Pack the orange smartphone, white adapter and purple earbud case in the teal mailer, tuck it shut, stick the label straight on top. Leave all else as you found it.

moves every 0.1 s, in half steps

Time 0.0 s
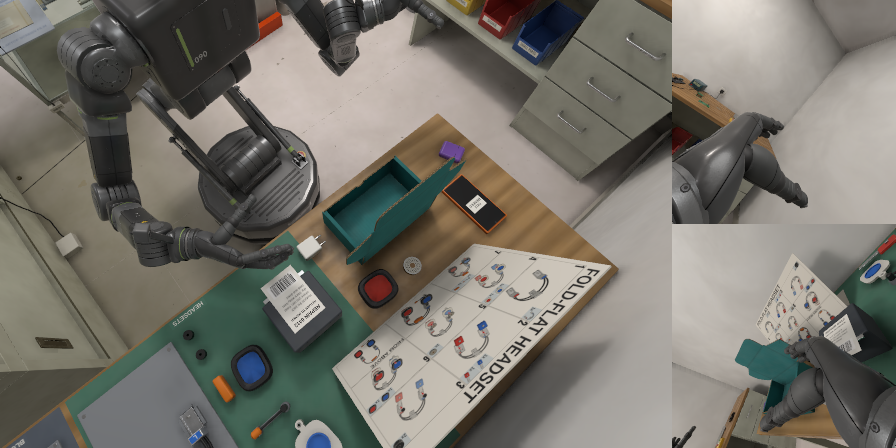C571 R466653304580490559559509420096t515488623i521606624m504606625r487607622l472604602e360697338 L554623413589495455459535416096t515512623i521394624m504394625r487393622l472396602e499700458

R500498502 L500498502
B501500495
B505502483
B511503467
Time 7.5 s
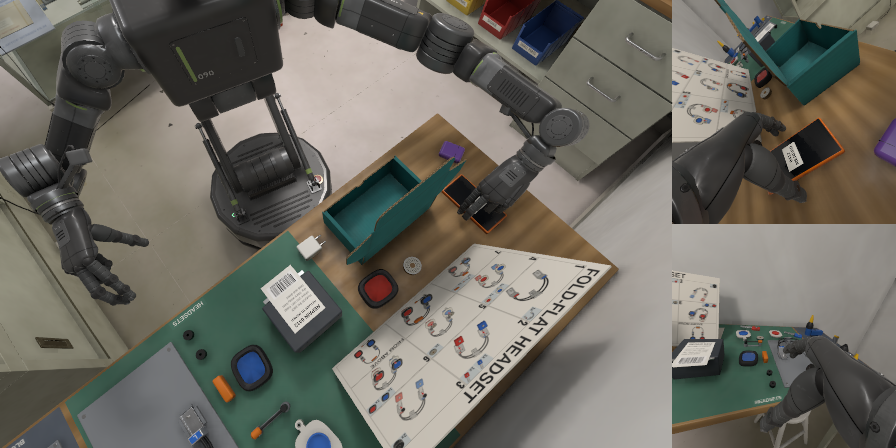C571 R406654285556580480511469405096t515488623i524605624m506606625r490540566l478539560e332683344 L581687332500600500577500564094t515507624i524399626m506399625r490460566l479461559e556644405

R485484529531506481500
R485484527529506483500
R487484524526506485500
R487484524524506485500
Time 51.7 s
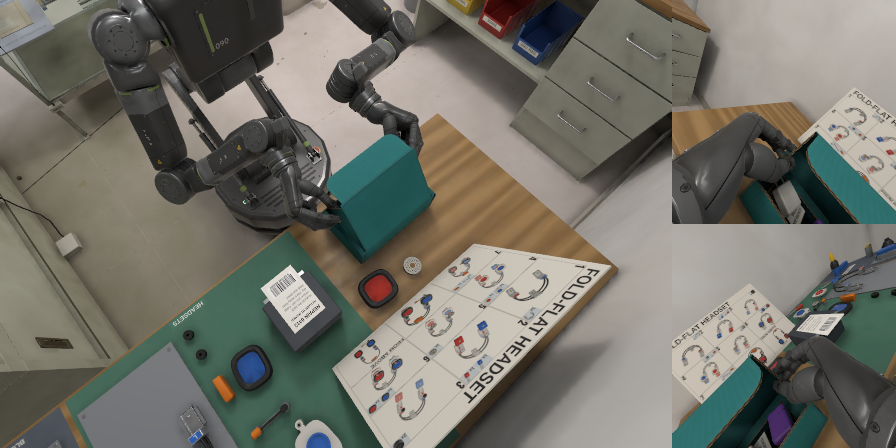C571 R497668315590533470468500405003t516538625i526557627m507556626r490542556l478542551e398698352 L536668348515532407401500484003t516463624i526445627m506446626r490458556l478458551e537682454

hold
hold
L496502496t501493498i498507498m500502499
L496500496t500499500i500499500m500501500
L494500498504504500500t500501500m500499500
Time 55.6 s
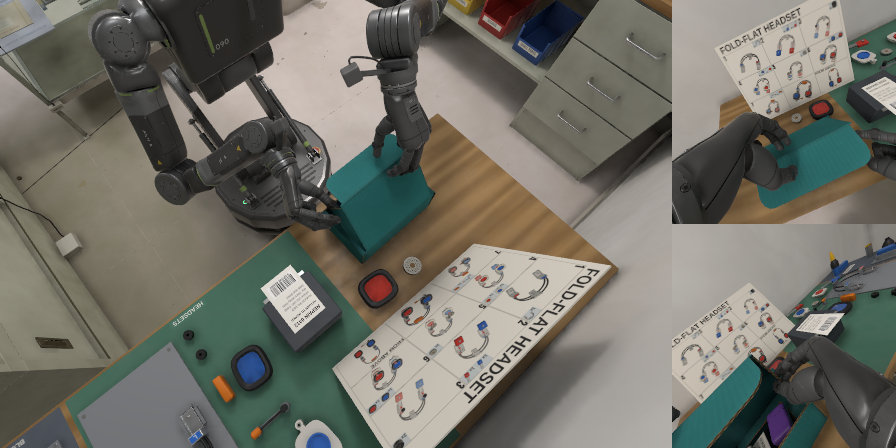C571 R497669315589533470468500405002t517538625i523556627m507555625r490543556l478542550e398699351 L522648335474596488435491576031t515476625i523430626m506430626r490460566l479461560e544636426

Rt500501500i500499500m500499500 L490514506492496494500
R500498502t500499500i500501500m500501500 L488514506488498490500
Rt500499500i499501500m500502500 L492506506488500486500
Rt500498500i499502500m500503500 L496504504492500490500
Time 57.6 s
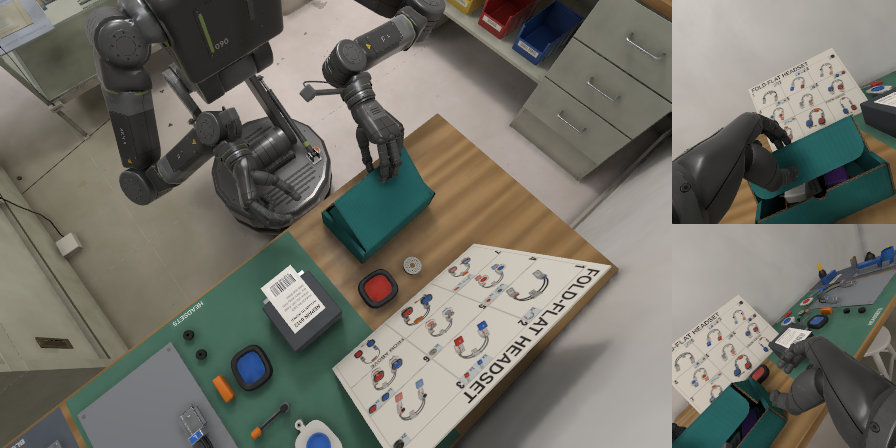C571 R474665319590534471470500405034t515522625i524572625m507571626r490540566l478539559e377697350 L519663338513581443444553563033t515478624i523430626m506429625r490460566l479461560e548654440

L487540516473498477500t499499500
L489538516473500475500t499498500m500501500
L490532514475500477500m500502500e491540526
L492522510484500487500m500502499
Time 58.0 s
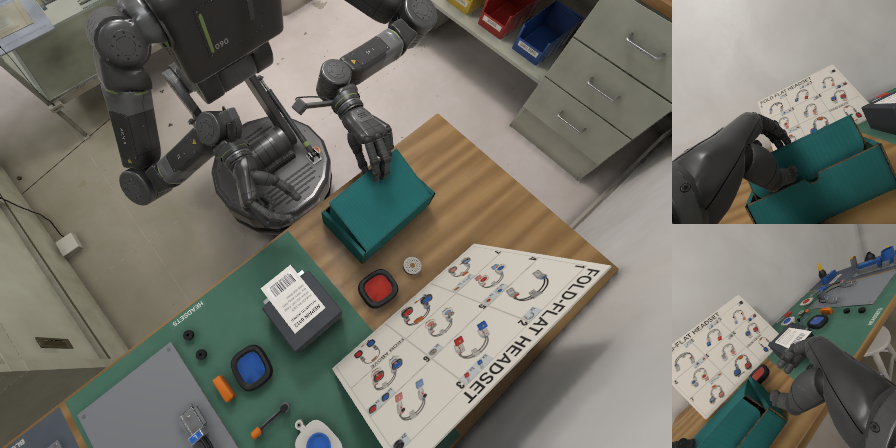C571 R474665319590534471470500405034t515522625i524572625m507571626r490540566l478539559e377697350 L517669340525567430454572552034t515477624i523430626m506428626r490460566l479461560e546664446

L498508504492500494500t499498500m500503499
hold
Lt499497500m500504499
hold
R498500496494498506500 L496502500506500506500t499501500i500497500m500500499
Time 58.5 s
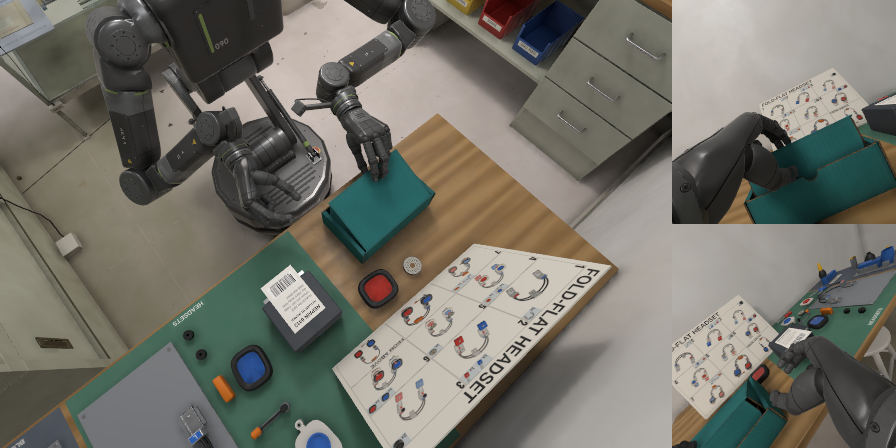C571 R474665319590534471470500405034t515522625i524572625m507571626r490540566l478539559e377697350 L517669340526566429455573551033t515477625i523430626m506429626r490460566l479461560e545665447

R494500486485494517500 L488502502516500513500m500499499
R487502478479490525500 L484500503525500521500t499502500
R485502474477490527500e457462467 L486500502529500525500m500501499
R485502474475490527500e457460467 L492502504529500525500t501501500
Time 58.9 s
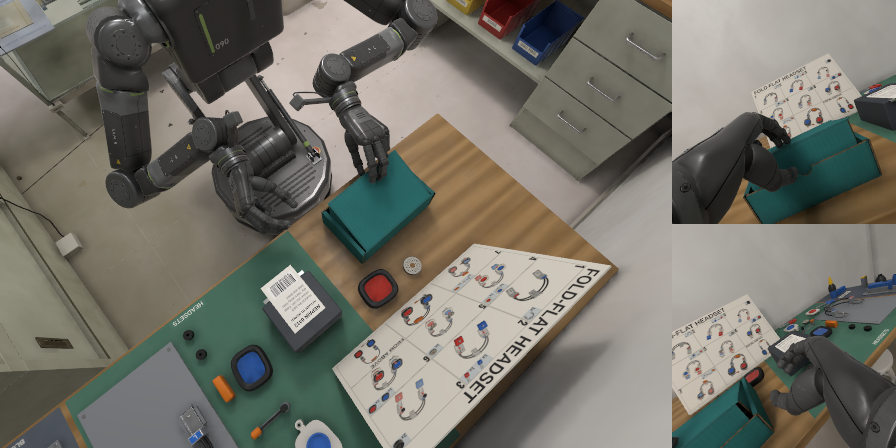C571 R472667314585544471476484404034t515522625i524572625m507571626r490540566l478539559e371692345 L515670341516578440446558561038t514479625i523427626m506425625r490460566l479461560e546662443

R487502476475490527500e461460471 L496504504529500525500
R487504478475488529500e463462473 L496508504529500525500m500505499
R487502478473488529500e463460475 L496512504529500525500
R487502476475490529500e465460477 L498520504527500523500m500506499
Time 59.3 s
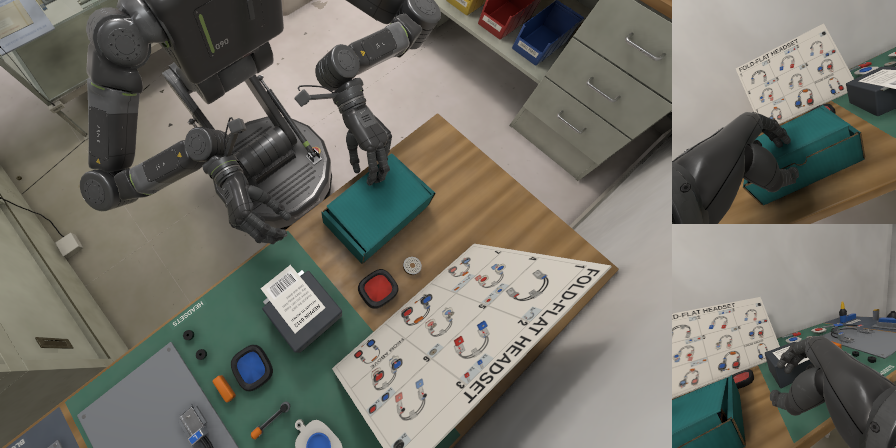C571 R469668309578555469489462408034t515522625i524572625m507571626r490540566l478539559e363684340 L513673342501590457437534570039t515479625i523427626m507425625r490460566l479461560e546659439

R487502478475490527500e469460481 L498520504521500517500
R487502478475488527500 L500516504512500512500
R487504478475488527500
R489502478475490529500 L504488504502500504500
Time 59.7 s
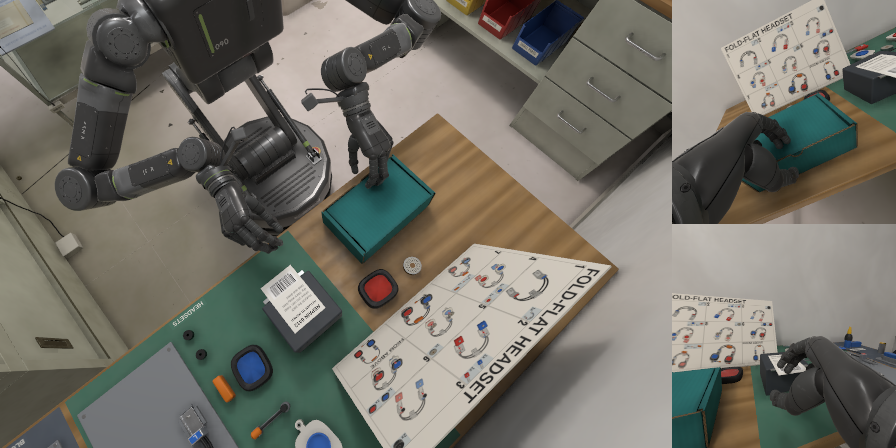C571 R467669304569563464505446416034t515522625i524572625m507571626r490540566l478539559e356676336 L513676342493594466435521573037t515479625i523427626m507428625r490460566l479461560e546658439

R489504478475490529500 L510464506504500506500m499502500
R489502478475490527500 L530448509508500510500m499500501e516460505
R487502478475490527500 L555452516515500518500m500498501
R489504480475490529500 L565458520515492526500m500497501
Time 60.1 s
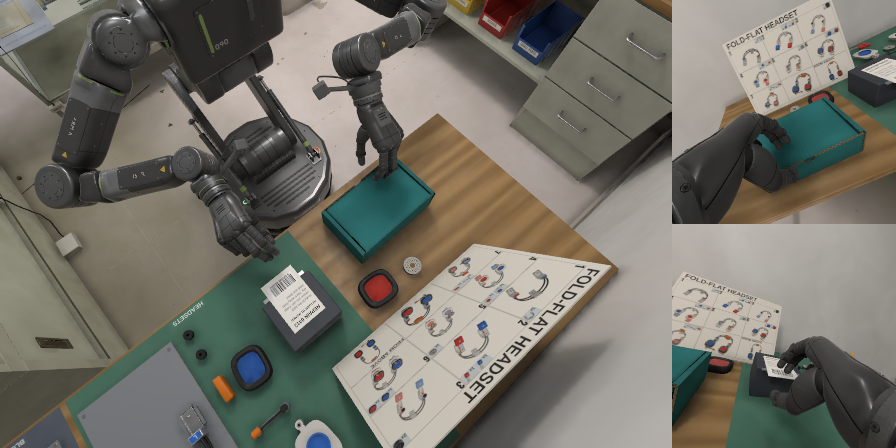C571 R464671298558568456523435428034t515522625i524572625m507571626r490540566l478539559e352669334 L518668344486595473434512574037t515479625i523427626m506429625r490460566l479461560e549652440

R489504480475488529500 L561462516507482528500
R489504478475488527500 L548464508499474524500
R487504478477490527500e484466493 L538466505493468520500
R489502484483492521500 L530468503489466516500
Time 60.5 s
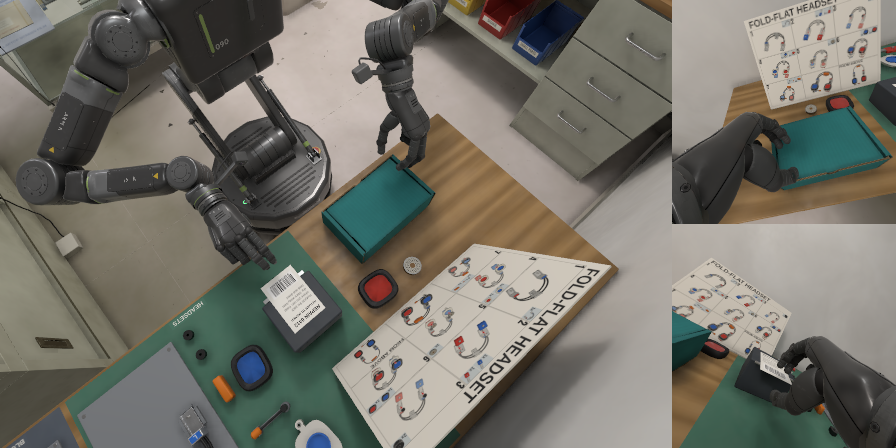C571 R461672293548571448542430443034t515522625i524572625m507571626r490540566l478539559e348662333 L528661346474592470422498562038t515479625i523427626m506427626r490460566l479461560e550649443

R494500494490496510500 L528472501488466514500
L528478503486466514500
L528484503484466513500
L530494505484466507500
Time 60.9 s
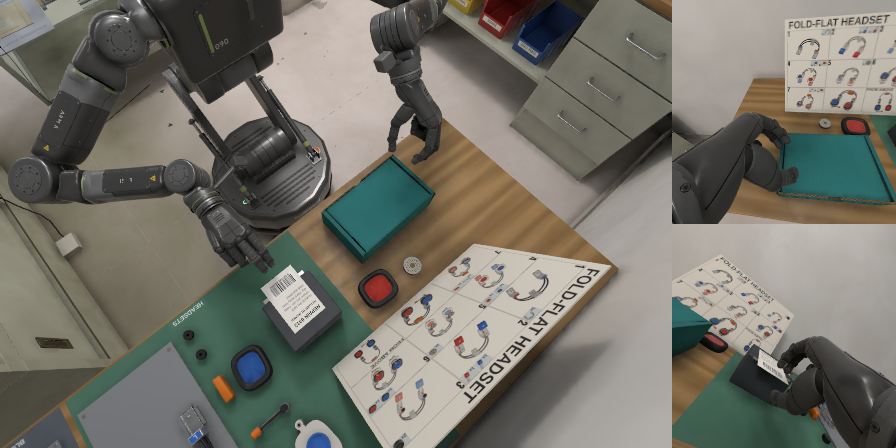C571 R460673292546571446546429446034t515522625i524572625m507571626r490540566l478539559e348661332 L534656346474585455409494542038t515479625i523427626m506427626r490460566l479461560e550650444

L530504507482466501500
L528514509480468499500e501520518
L526520509480468497500e499522518
L520518507486476496500
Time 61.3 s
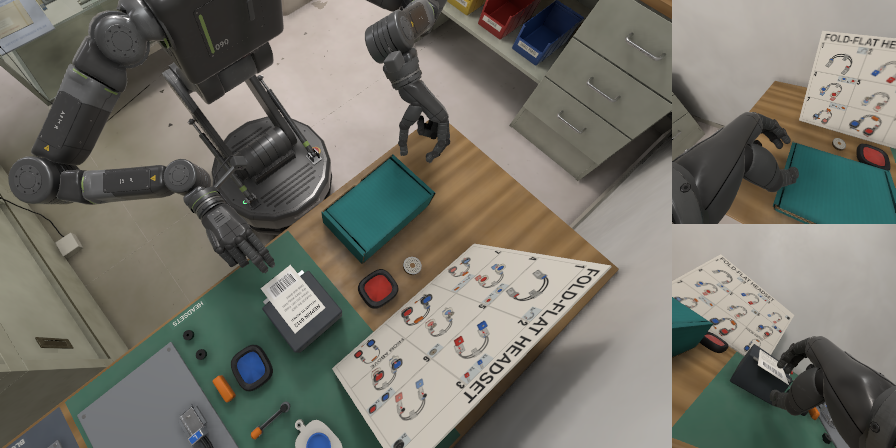C571 R460673292546571446546429446034t515522625i524572625m507571626r490540566l478539559e348661332 L541659346486578439402498520038t515479625i523427626m506427626r490460566l479461560e550654447

L510506504492488496500
L502500502
L500498502500500500500
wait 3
R502496502
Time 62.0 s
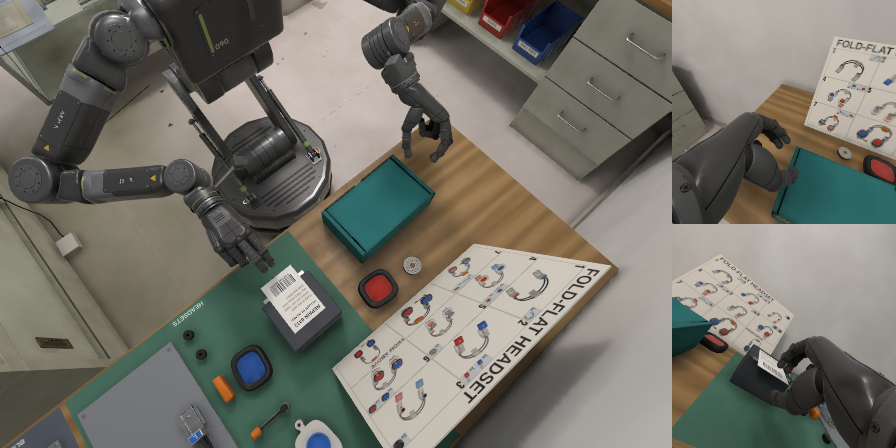C571 R460673292546571446546429446034t515522625i524572625m507571626r490540566l478539559e348661332 L542660346491576436401500515038t515479625i523427626m506427626r490460566l479461560e550656448

hold
hold
hold
R510500492t500506500i500496500m500494500
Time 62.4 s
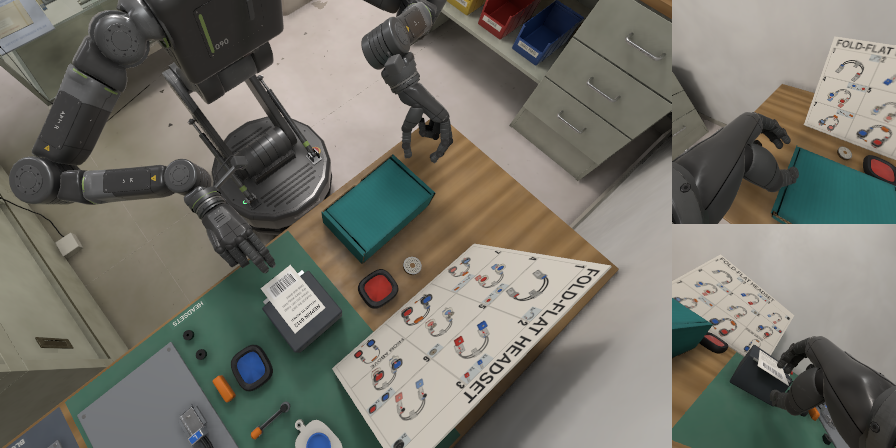C571 R461672292546571446546429446034t515522625i524572625m507571626r490540566l478539559e348661332 L542660346491577436401500515038t515479625i523427626m506427626r490460566l479461560e550656448

R521502479
R527504471i500496500m500494500
R527502469t500505500i500496500m500494500
R525500471t500505500i500496500m500494500
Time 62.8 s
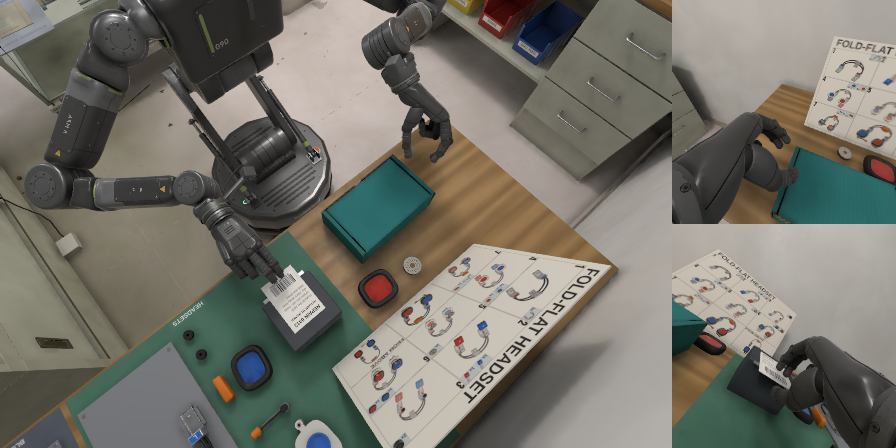C571 R466674286546571446546430446020t515529625i524566625m507563626r490540566l478539559e353664331 L543660346491577436401500515038t515479625i523427626m506427626r490460566l479461560e550656448

R523500475i500496500m500494500
R514500486t500505500i500496501m500494500
Rt500505500i500496500m500494500
Rt500505500i500495500m500494500
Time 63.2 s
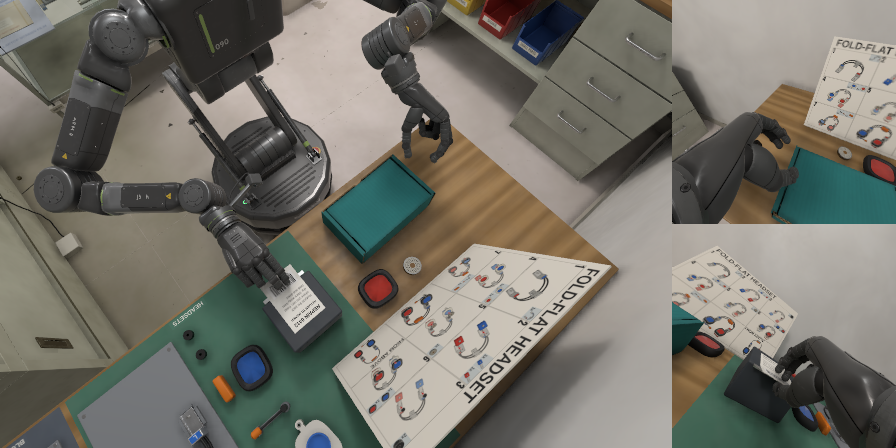C571 R469674283546571446546429446008t515535625i524561626m507556626r490540566l478539559e357666330 L542660346491577436401500515038t515479625i523427626m506427626r490460566l479461560e550656448

Rt500505500i500493500m500494500
Rt500505500m500499499
Rt500506500i500494500
Rt500503499m499496498
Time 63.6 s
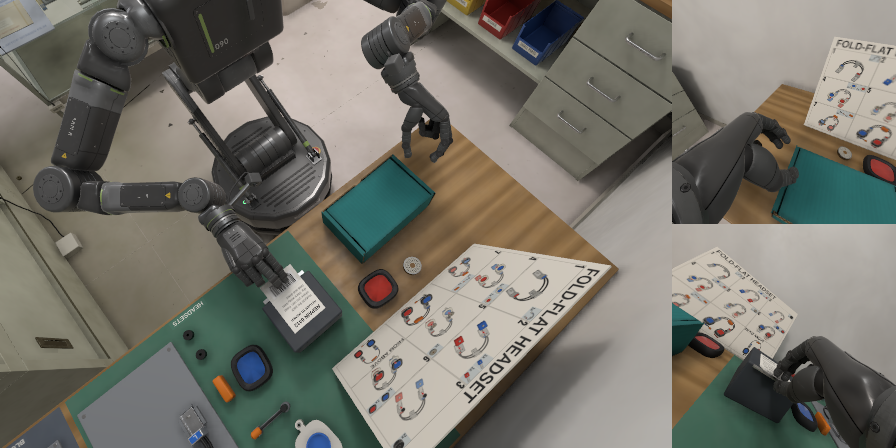C571 R469674283546571446546429446002t515538625i524555626m507555626r490540566l478539559e357666330 L542660346491576436401500515038t515479625i523427626m506427626r490460566l479461560e550656448

Rt501506498i499497499m499493498
Rt501510496i498495497m499491497r500500497l501500497
Rt501512496
Rt501510496r500500497
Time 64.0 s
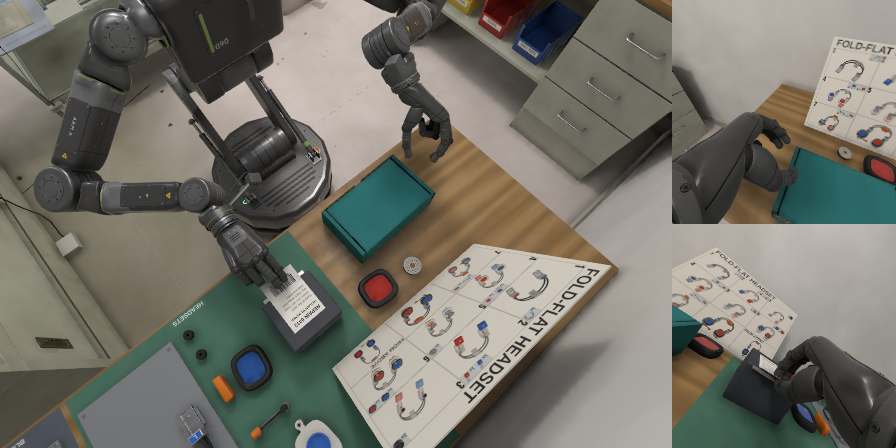C571 R469673283546570446546429447000t515540624i523554625m507554626r490540563l479539557e357666330 L543660346491577436401500515038t515479625i523427626m506427626r490460566l479461560e550656448

R494498508r500500497l501501497
R487492516t501508497
R479482529r500500497
R469472539r500500497l500500498e472472501
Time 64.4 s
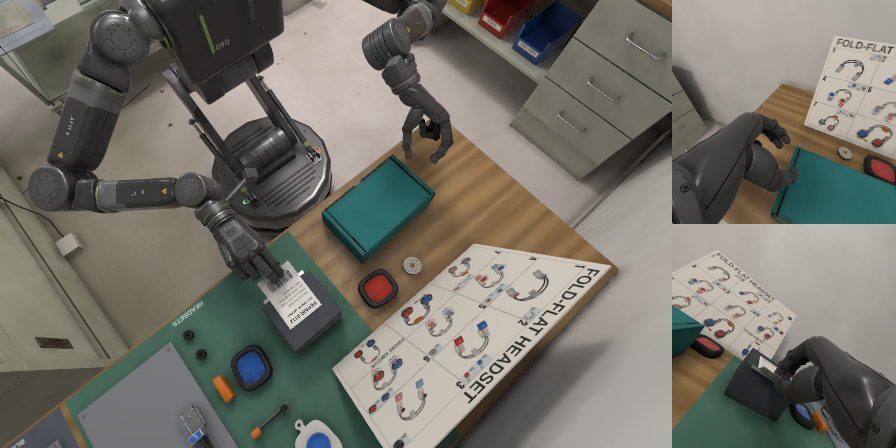C571 R466671286546571446546429446000t515541624i523554625m507553626r490540560l479540554e354664330 L543660346491577436401500515038t515479625i523427626m506427626r490460566l479461560e550656448

R467466541m499492496l500500498
R467462541
R464452545r500501498l500501498
R458442549
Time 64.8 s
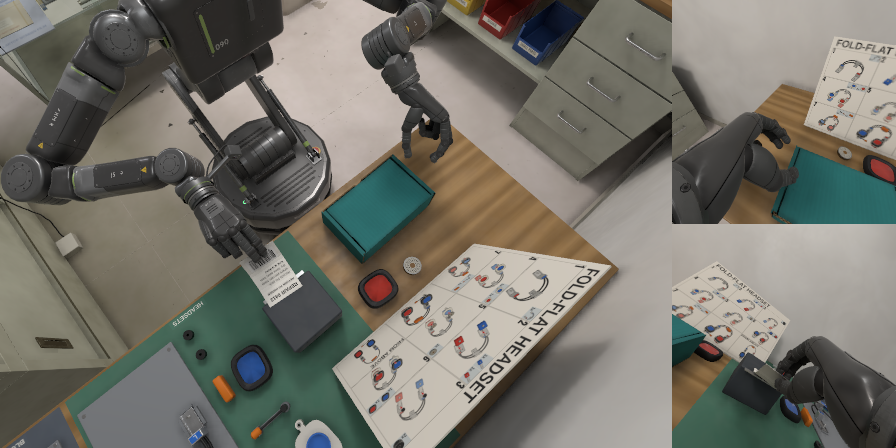C571 R459663295546571446546429446000t515541624i523554625m506552626r490541558l479540552e347657331 L543660346491577436401500515038t515479625i523427626m506427626r490460566l479461560e550656448

R458436553
R460434551t500507498r499501499l500501499
R481436539500494500500
R513438524498482502500
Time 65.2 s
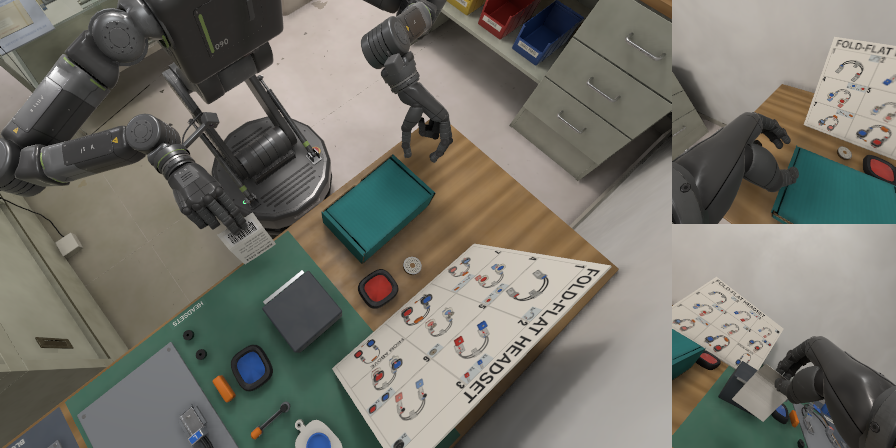C571 R453650304547571447547429448000t515541624i523554625m506551626r490542556l478541551e340647332 L542660346491576436401500515038t515479625i523427626m506427626r490460566l479461560e550656448

R544444508496470502500t499507498r500502499
R564448498494464502500
R572454494496460502500
R572458496496460502500e547498470
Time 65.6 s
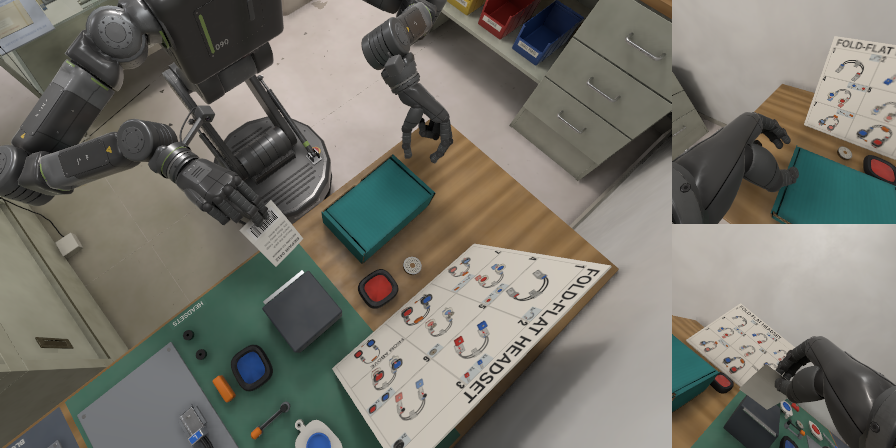C571 R466641304558571459561429464000t515541624i523554625m506552626r490543556l478542551e347647328 L543660346491577436401500515038t515479625i523427626m506427626r490460566l479461560e550656447

R570460500496460500500e547492472
R568464506496460500500e547488472
R562470510498462498500
R556474512498464498500
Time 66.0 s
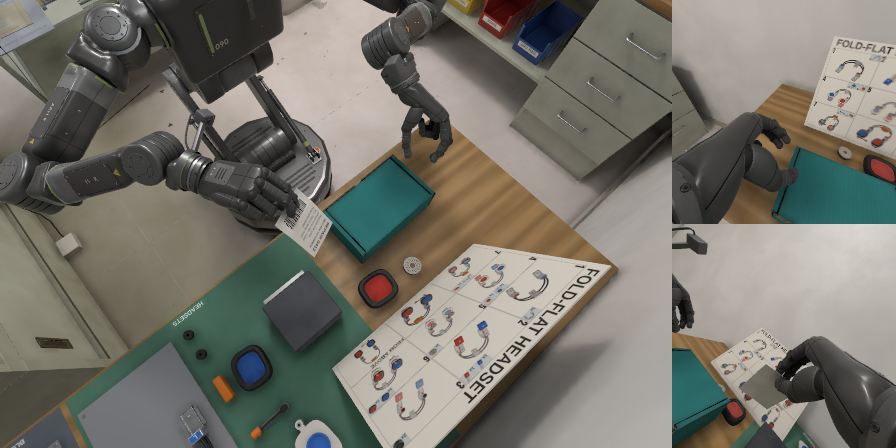C571 R480634305567570475568429483000t515541624i523554625m506552626r490543556l478542551e356645322 L542660346491577436401500515038t515479625i523427626m506427626r490460566l479461560e550656448

R550476512500466498500
R545478514500470498500
R541482517500472496500
R539486519500472496500
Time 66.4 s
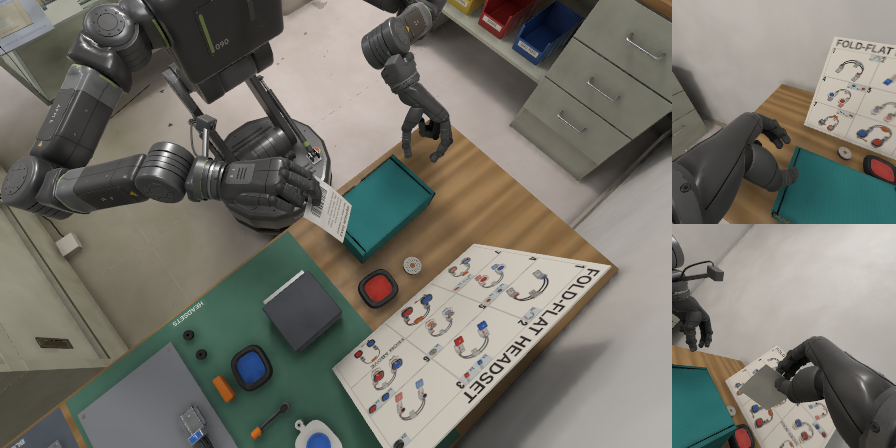C571 R489630308572569490569427498000t515541624i523554625m506552626r490543556l478542551e365642319 L542660346491577436401500515038t515479625i523427626m506427626r490460566l479461560e550656448

R539488519502472498500
R541490521502470498500
R543494521502468496500
R545502522502464494500
